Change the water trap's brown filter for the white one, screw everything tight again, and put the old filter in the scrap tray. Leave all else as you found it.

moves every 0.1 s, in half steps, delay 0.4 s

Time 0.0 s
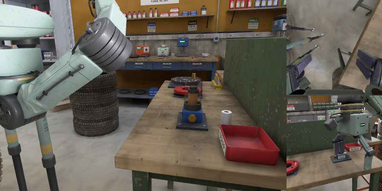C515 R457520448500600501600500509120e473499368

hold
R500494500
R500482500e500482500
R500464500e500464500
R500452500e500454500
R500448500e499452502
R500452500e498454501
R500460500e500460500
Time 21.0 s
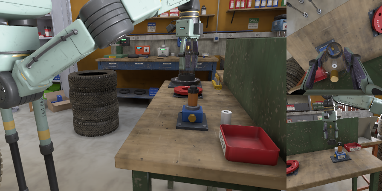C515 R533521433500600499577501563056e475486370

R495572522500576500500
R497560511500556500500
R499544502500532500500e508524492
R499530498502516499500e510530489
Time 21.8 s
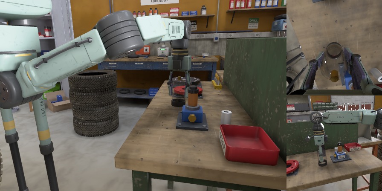C515 R530551449500600500590500457056e481497373

hold
hold
hold
hold
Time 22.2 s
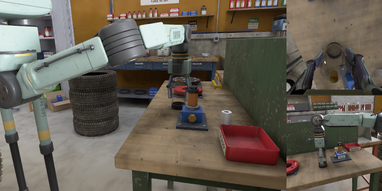C515 R530553449500600500590500456073e482499373

R500490500500514500500
R500476500500532500500
R500456500500556500500
R500440500498580501500
R500428500498596501500e491472515
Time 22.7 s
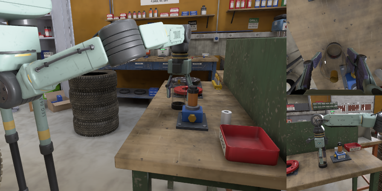C515 R530552449500600500588500452074e482498373

R499424498500604500500e491474513
R503432479500606500500e485472500
R506442459500604500500e485480483
R509460440500604500500e483484467
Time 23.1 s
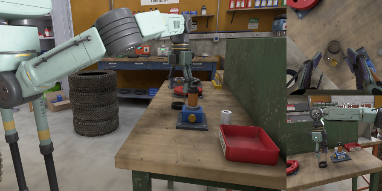C515 R530540449500600500550500413074e480491376

R511476431500604500500e485492459
R511484423500608500500e485498452
R511492425500606500478e480492456
R511500425498606501500e484504455
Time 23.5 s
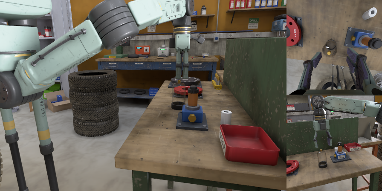C515 R531527442500600500475500403074e476487373

R509506425498604501500e484506455
R510516429500600500500e479500458
R508524438500596500500
R506536461500584500500
